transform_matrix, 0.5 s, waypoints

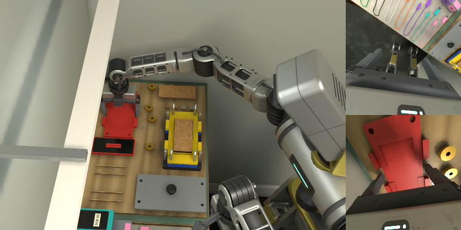R 448 -579 843, 0 0 -100, -94 34 0, 109. L 347 75 1076, 0 0 -100, 0 -100 0, 110. Base. Camera 655 486 2103, -23 -60 -76, -95 31 4
right matrix: -0.343 -0.939 -0.002 0.448 -0.939 0.343 -0.001 -0.579 0.001 0.002 -1.000 0.843; gripper: 0.109
left matrix: 1.000 -0.001 0.000 0.347 -0.001 -1.000 -0.001 0.075 0.000 0.001 -1.000 1.076; gripper: 0.110
base: 0.000 0.000 0.000

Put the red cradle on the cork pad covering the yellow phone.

right matrix: -0.343 -0.939 -0.002 0.448 -0.939 0.343 -0.001 -0.579 0.002 0.002 -1.000 0.841; gripper: 0.069
